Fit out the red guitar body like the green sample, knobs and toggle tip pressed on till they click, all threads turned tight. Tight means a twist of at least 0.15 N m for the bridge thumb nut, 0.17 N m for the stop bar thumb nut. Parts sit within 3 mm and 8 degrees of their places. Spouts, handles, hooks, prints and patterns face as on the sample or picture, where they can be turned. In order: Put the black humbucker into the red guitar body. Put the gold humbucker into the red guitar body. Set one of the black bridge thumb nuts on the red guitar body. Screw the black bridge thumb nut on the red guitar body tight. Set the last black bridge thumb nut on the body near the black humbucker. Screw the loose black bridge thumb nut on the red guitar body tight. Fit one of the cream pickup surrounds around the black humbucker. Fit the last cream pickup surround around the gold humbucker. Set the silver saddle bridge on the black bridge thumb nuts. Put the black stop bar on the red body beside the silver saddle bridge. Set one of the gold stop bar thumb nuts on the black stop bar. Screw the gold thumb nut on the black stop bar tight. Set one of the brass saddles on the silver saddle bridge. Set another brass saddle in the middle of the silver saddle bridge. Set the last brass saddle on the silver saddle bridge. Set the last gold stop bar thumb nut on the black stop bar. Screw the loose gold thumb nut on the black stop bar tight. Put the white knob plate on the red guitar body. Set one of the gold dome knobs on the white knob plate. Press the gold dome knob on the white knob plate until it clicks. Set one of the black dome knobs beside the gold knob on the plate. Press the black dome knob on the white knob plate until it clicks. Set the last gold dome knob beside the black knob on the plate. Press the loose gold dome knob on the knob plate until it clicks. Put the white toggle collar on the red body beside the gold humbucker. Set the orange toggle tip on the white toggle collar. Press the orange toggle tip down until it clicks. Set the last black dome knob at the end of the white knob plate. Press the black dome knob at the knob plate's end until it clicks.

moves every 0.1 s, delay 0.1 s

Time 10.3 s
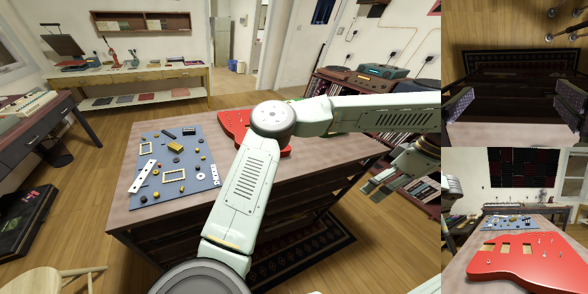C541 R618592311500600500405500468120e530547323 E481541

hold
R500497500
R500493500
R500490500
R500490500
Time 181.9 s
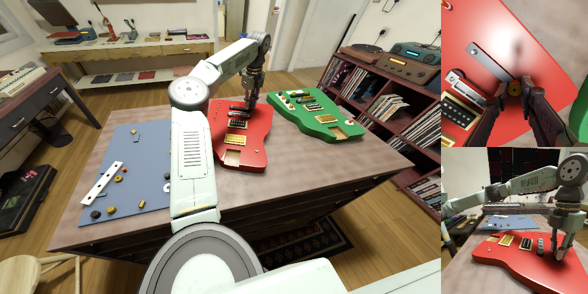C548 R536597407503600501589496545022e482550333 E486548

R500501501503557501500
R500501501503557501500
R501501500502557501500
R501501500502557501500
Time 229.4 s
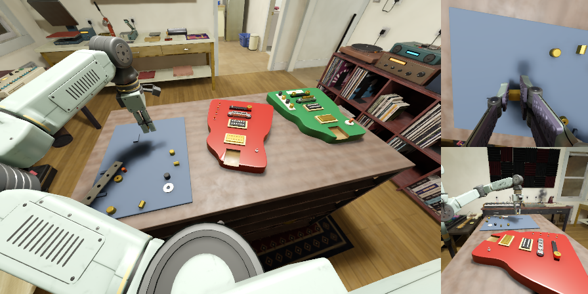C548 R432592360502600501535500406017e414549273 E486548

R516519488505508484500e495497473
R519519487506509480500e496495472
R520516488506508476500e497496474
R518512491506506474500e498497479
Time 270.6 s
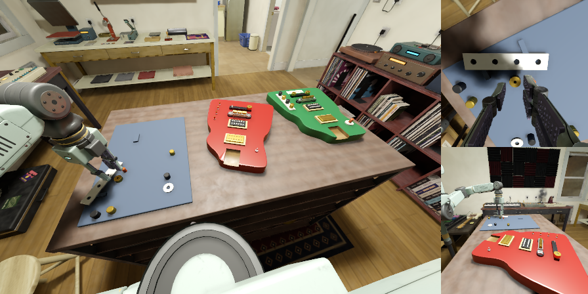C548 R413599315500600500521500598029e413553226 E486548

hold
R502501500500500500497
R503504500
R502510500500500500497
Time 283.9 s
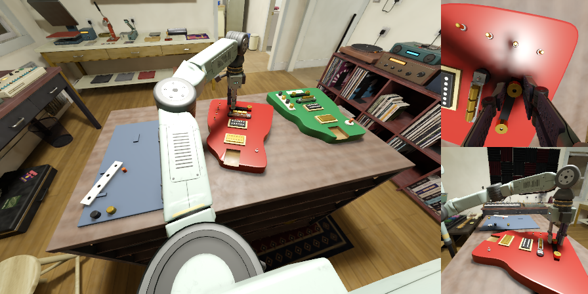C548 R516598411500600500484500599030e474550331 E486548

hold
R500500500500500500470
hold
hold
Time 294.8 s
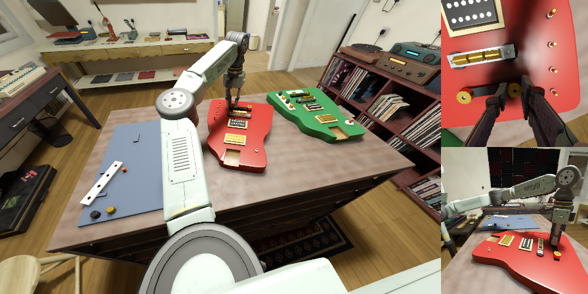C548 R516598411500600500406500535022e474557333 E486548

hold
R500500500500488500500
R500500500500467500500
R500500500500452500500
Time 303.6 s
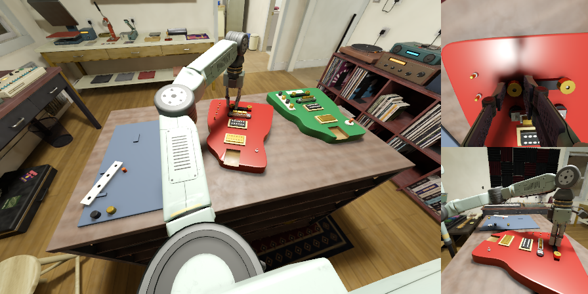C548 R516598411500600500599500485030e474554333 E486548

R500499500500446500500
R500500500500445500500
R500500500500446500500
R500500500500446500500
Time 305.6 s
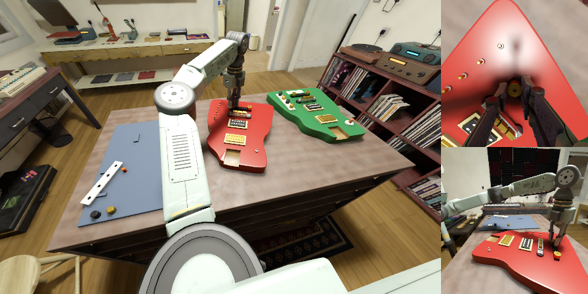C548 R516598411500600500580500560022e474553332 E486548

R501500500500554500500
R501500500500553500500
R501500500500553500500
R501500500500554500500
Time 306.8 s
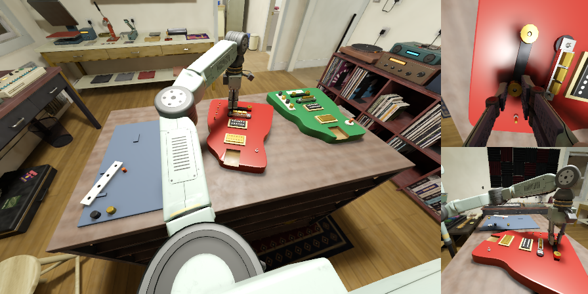C548 R516598411500600500495500400022e473556333 E486548

R500500499500553501500
R499500500500553501500
R500500500500542500500
R499500501500524500500
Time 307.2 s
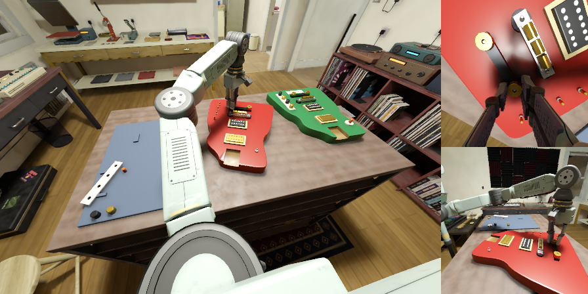C548 R516598411500600500428500430023e473556333 E486548

hold
hold
hold
R500499499500519500500
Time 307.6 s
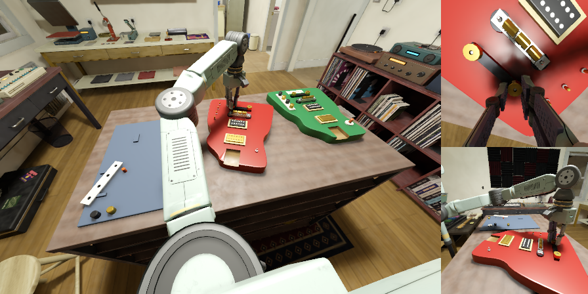C548 R516598411500600500415500447022e474557333 E486548

R500499499500539500500
R499500499500548500500
R499500500500546501500
R500500501500530501500
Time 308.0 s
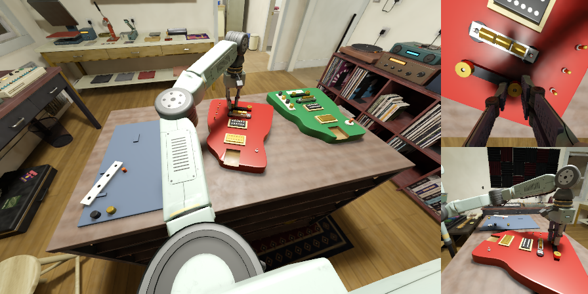C548 R516598411501600500401501487022e473557333 E486548

hold
hold
hold
R499500499500501500510
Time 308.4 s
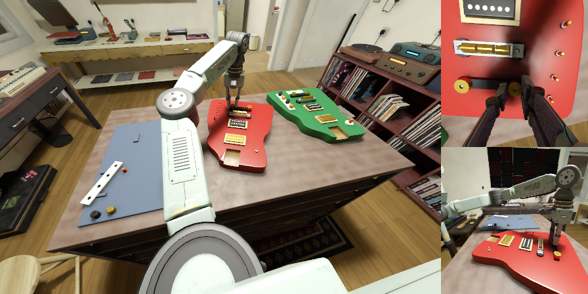C548 R516598411500600500401500513022e474557333 E486548

R499500499500501500508
hold
hold
R501498500
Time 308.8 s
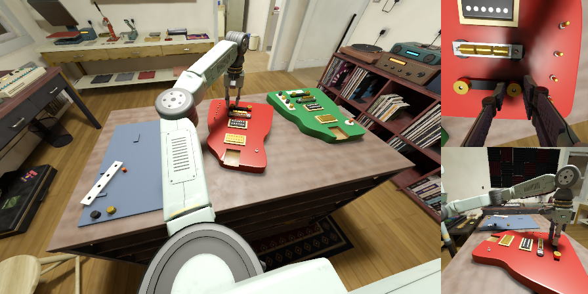C548 R516598411500600500401500514030e474557333 E486548

R501494500
R500487500
R499480500500499500500
R496481497500496500500
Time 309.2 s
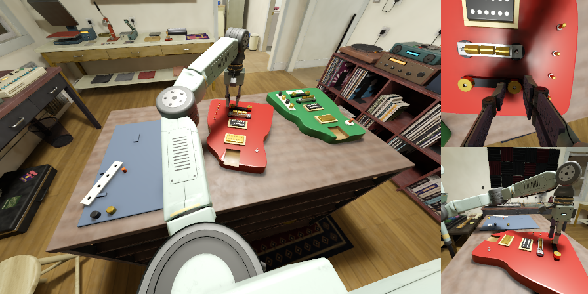C548 R516594411500600500401500514030e474556333 E486548

R491488491500492500500
R483496486500488500500
R478499482500484500500
R476499480500481500500
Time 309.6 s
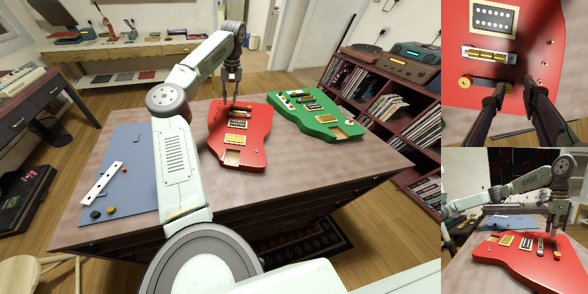C548 R511590406500600500400500501030e470553331 E486548

R476500479500480500500
R475500478499480499510
R475500478499481499500
R474500478499481500500
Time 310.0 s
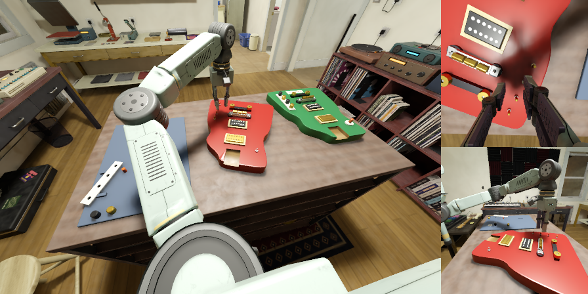C548 R501590397500600500404500473031e455553325 E486548

R475500479499481500500
R476500479499481500500
R475500479499480500500
R474500478500480500500
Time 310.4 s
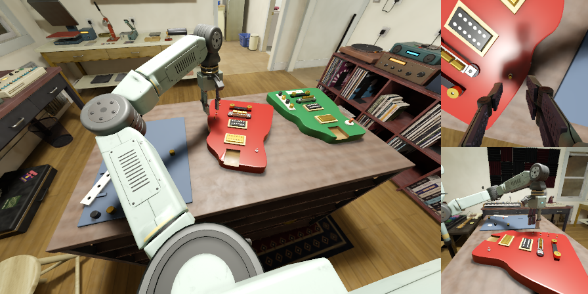C548 R490590388500600500415500447040e443552317 E486548

R475500478500481500500e476501478
R475500478499481500500e478502478
R475500479499480500500
R475500479499480500500
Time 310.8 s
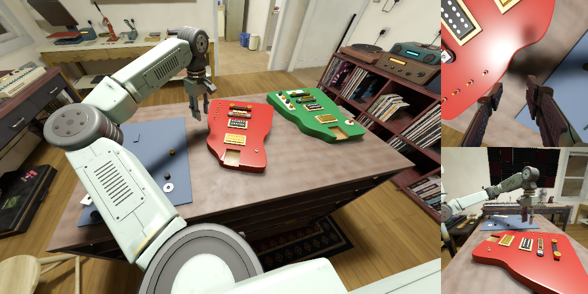C548 R480590379500600500433500426040e433552307 E486548

R475499479500481500500
R474499478500481500500
R475500479499481500500
R476500479499481500500
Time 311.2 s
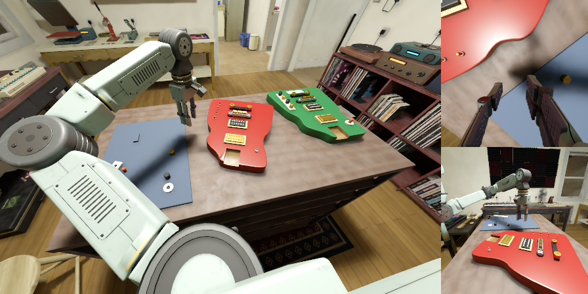C548 R469589371500600501457501410040e425551297 E486548

R476500479499480500500
R475500478500481500500
R475500479500481500500
R475500478499481500500
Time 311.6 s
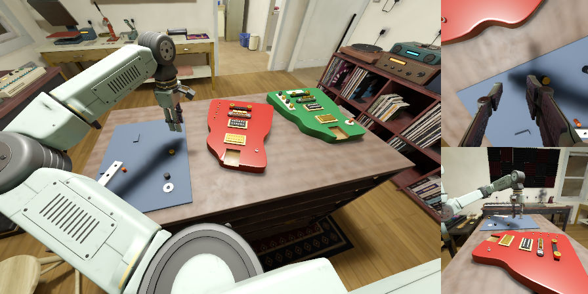C548 R459590362500600501484500401040e419550285 E486548

R475500479499481500500
R475500479500481500500
R474500478500480500500
R475500478500480500500
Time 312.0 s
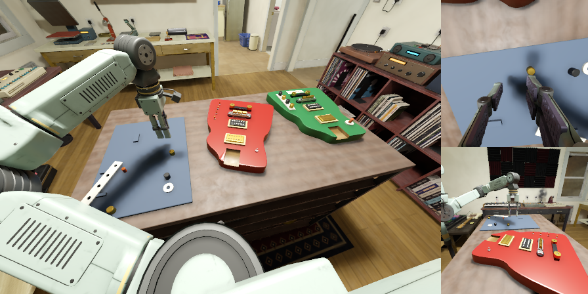C548 R449590353500600500512500401040e414550273 E486548

R475500479499480500500
R476500479499481500500
R475500479500481500500
R475500479500481500500
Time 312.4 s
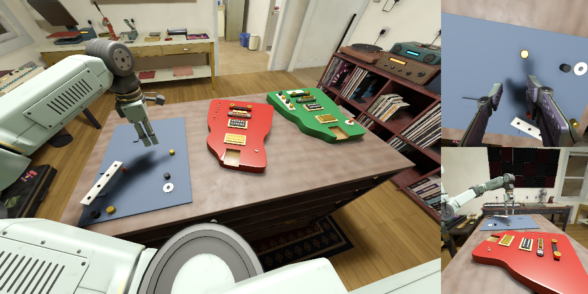C548 R438590344500600500539500408040e412549261 E486548

R475500479500481500500
R475500478499481500500
R475500478499480500500
R475500479500481500500
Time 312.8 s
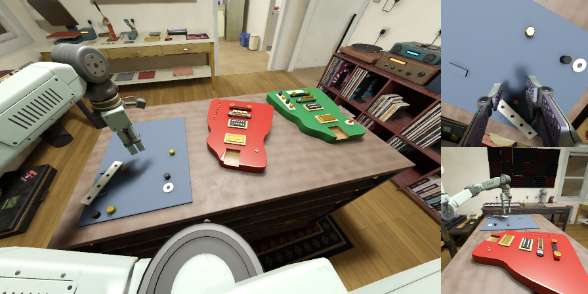C548 R428590335500600500563500423040e411549249 E486548

R475501479500481500500
R475504478500481500500
R476510478499481500500
R475515478499481501500
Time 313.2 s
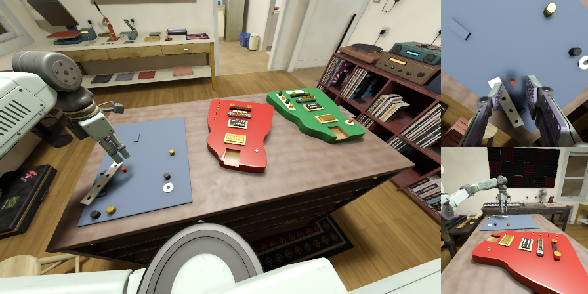C548 R417591326501600500582500443040e412549239 E486548

R475517479500481501500
R476514479500481500500
R477508480500482500500
R481503485500485500500
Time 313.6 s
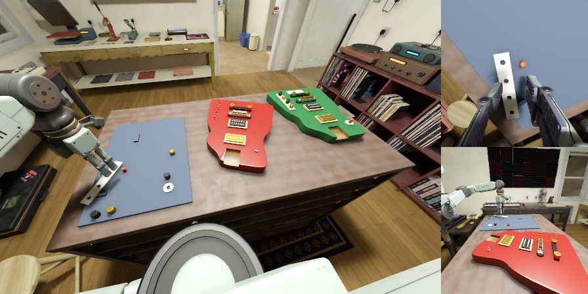C548 R407597317500600500595500468040e413551229 E486548

R489500490500491500500
R495500495500496500500
hold
hold
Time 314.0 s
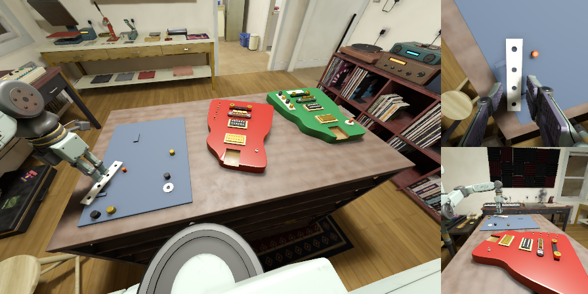C548 R402597313500600500598500480040e414551224 E486548

hold
R501500504500500500497
R502500509
R503500518
R504500524
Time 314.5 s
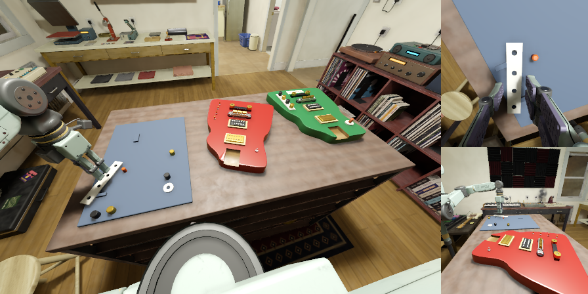C548 R403597315500600500598500480037e413551226 E486548

R504500522
R502500514
hold
hold
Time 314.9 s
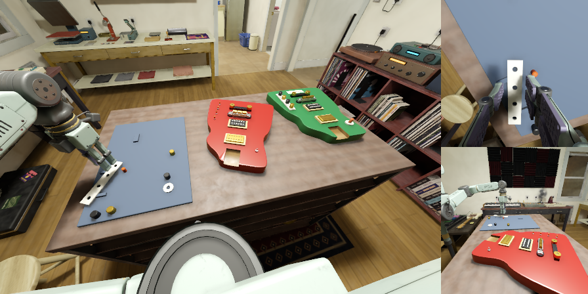C548 R404597323500600500598500480037e412550234 E486548

R500500500
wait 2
R501502500
R501504500
R501511499
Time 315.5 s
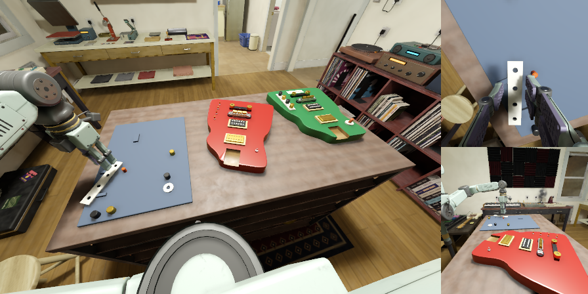C548 R404597323500600500598500480037e412550234 E486548

R500516499
R500519500
R500518501
R500514500
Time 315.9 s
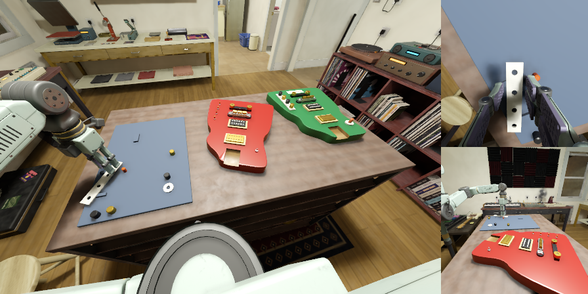C548 R404603323500600500598500480037e411553233 E486548

R500507500
hold
R500501500
R500500500500500500463
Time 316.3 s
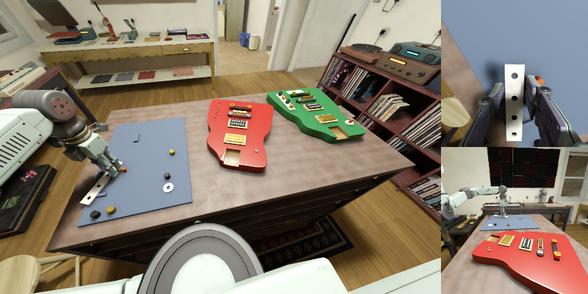C548 R404607323500600500598500480037e411555233 E486548

hold
hold
R500500500
hold
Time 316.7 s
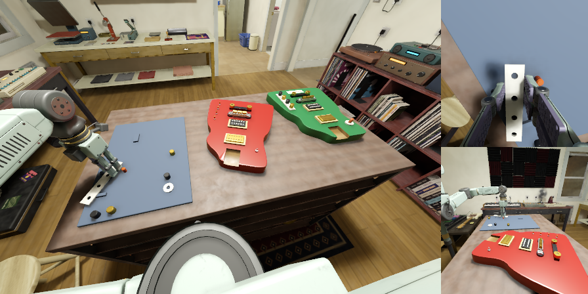C548 R405607323500600500598500480031e411555233 E486548

hold
hold
hold
R500497500
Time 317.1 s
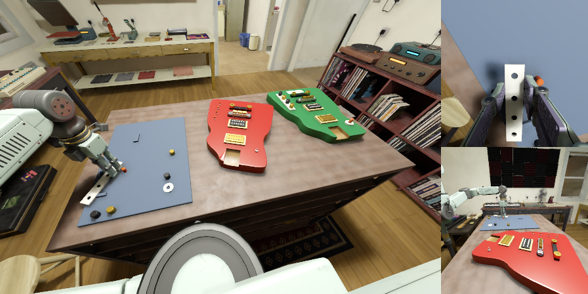C548 R405607323500600500598500480030e411555233 E486548

R500493500
R502483502
R507473507
R517467516
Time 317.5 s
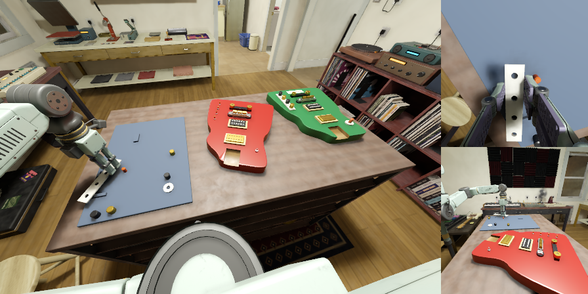C548 R405602324500600500598500480030e411553234 E486548

R526467525
R533475532
R537485535
R538492537
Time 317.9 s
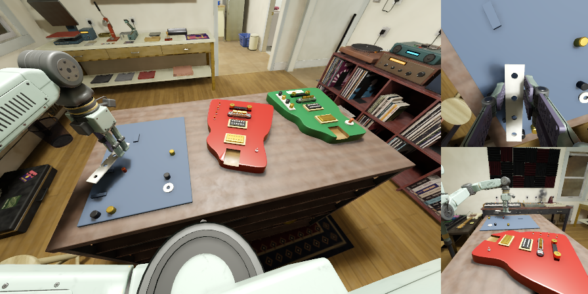C548 R416591334500600500598500480030e412546244 E486548

R538498537
R538500537
R538501536
R538500537
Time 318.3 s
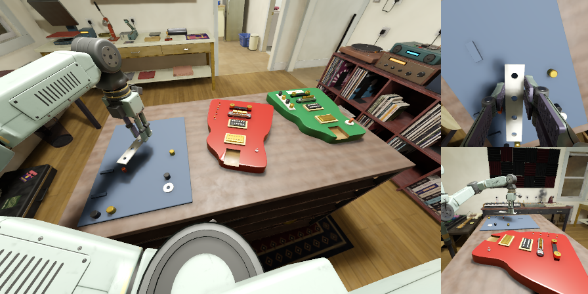C548 R432589350500600500598500480030e414542260 E486548

R538500537500499500500
R538500536
R538500536
R537500536
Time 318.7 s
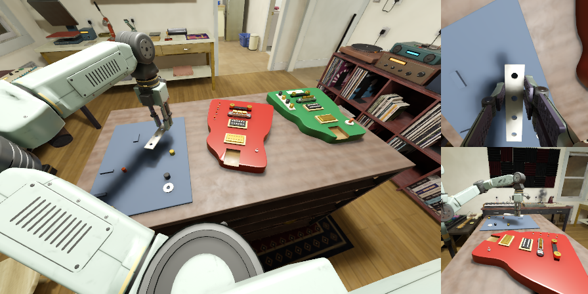C548 R448589365500600499598500481030e420540278 E486548

R537500536
R537500536
R537500536
R538502536
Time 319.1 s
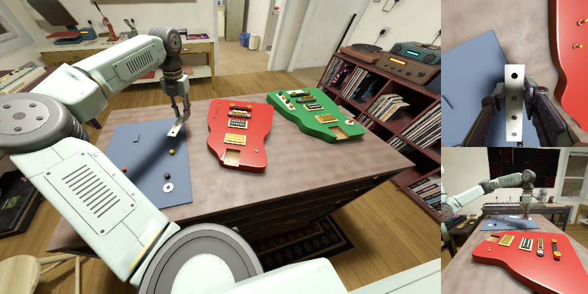C548 R464589380500600499598500481030e429540295 E486548

R538503537
R537503536
R538503537
R538502536
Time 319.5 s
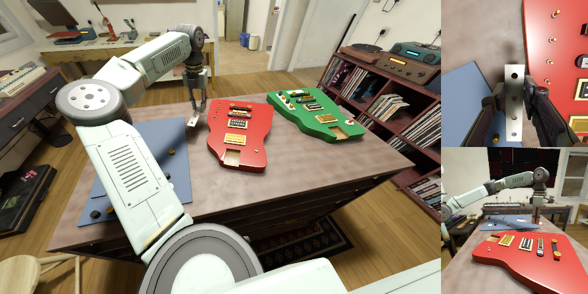C548 R480590395500600499598499481030e443542312 E486548

R538501536
R535500535
R531500531
R521500521
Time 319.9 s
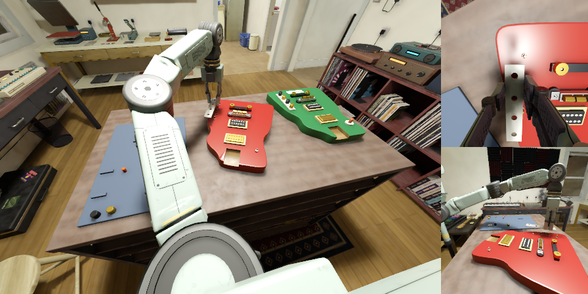C548 R495591410501600499598499481030e462546326 E486548

R511500512
R503500505
hold
R500500500
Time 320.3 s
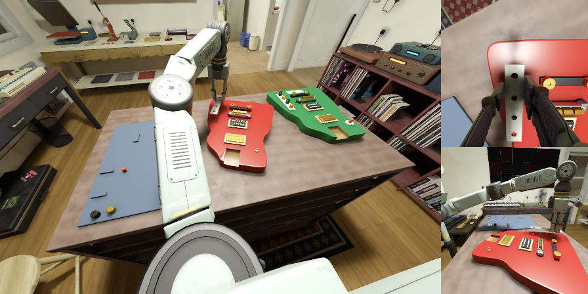C548 R500591414500600500598500481030e472548330 E486548

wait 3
R499502500500499500500
R499505500
R499509500500499500500
R500511499
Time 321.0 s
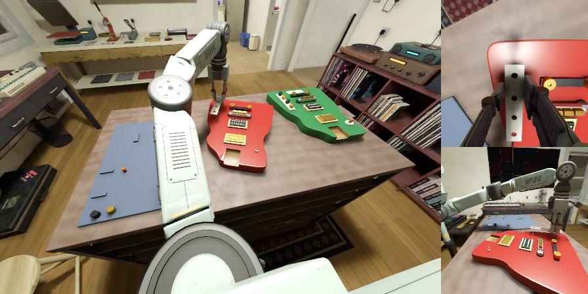C548 R499592414500600500598500481030e472548330 E486548

R500512499
R500513500
R500514501
R500514500
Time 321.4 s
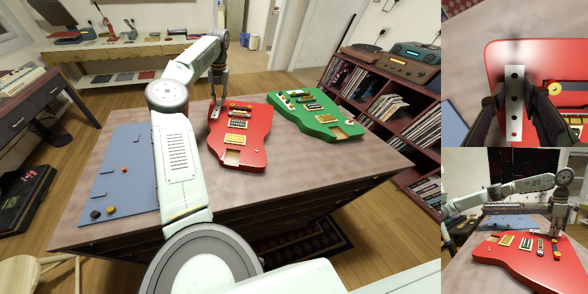C548 R499597414500600500598500482030e470550330 E486548

R500510499
R500505500
hold
hold
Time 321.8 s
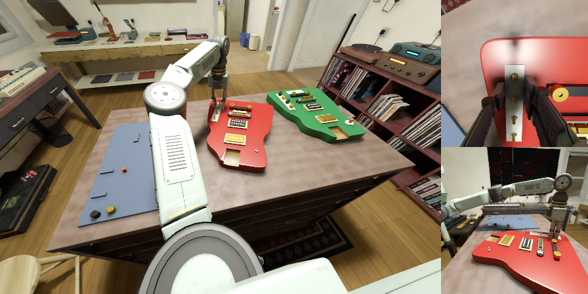C548 R499601414500600500598500482030e468552330 E486548

R500502500500500500510
R500502500500500500508
hold
hold
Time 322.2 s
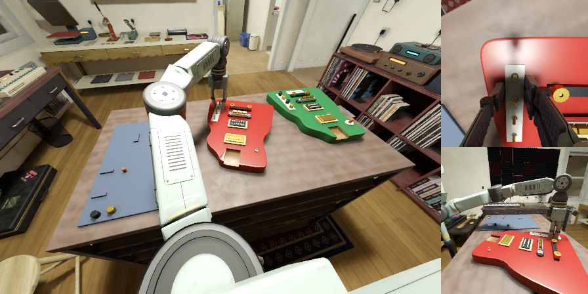C548 R499601414500600500598500482037e468552330 E486548

R501499500
R501495500
R500487500
R500479499
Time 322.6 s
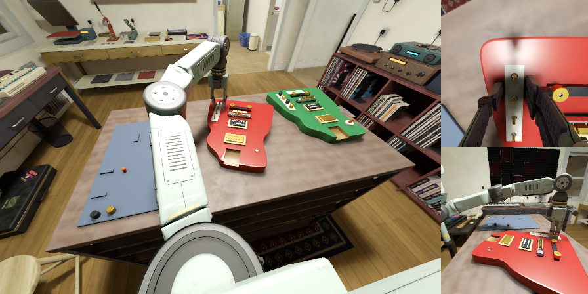C548 R499600414500600500598500482039e468551330 E486548

R496478493
R490485484
R481493473500501500500
R475498462500502500500
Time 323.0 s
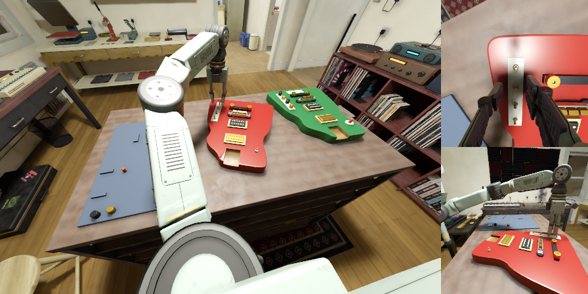C548 R498592411500600500598500482039e466547328 E486548

R471500455499502500490
R470500452499502500500
R470500451
R470500452499502499500e457500460
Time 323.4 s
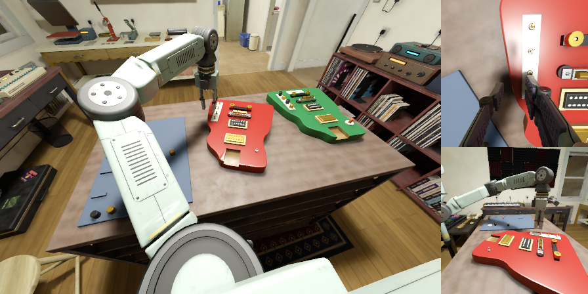C548 R487592394500600501598501479033e445543314 E486548

R471500453499502499500e460509462
R470501453499502500500e464508460
R469500452499502500500
R470499453
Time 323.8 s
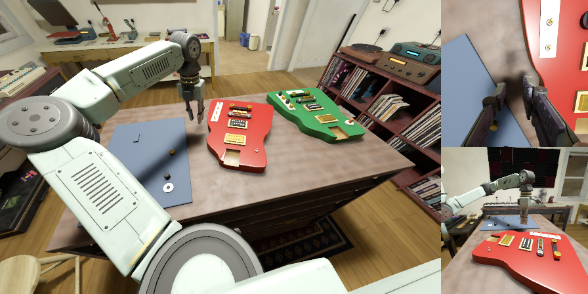C548 R474592374500600501597501477029e428544296 E486548

R469500452499502500500
R469500452499502500500
R470500451499502500500
R470500451499502500500
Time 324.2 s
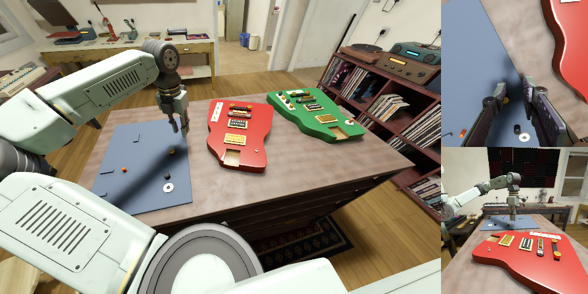C548 R462592355500600501597501474029e417544276 E486548

R469500452499502500500
R469500453499502499500e493503445
R470501452498502499500
R470501452499502500500
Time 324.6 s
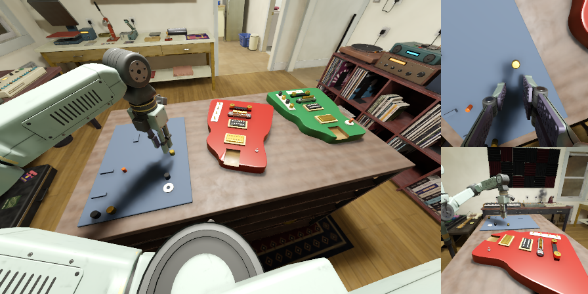C548 R449592335500600501596500471029e412547253 E486548

R470505452499502500500
R469510453499502500500
R470514453499502500500e510512444
R470516453499502500500e518502441
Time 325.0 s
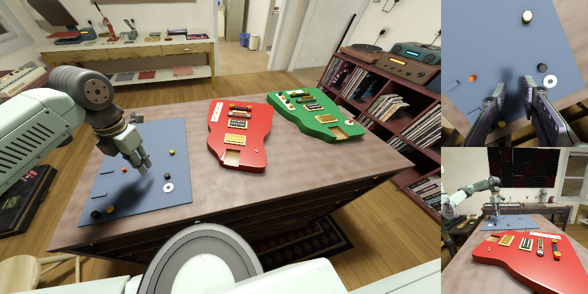C548 R437594315500600501595500468029e412553230 E486548

R470513453e522500443
R473506457499502500500e520506453
R478502465e517506465
R485500477e514498477
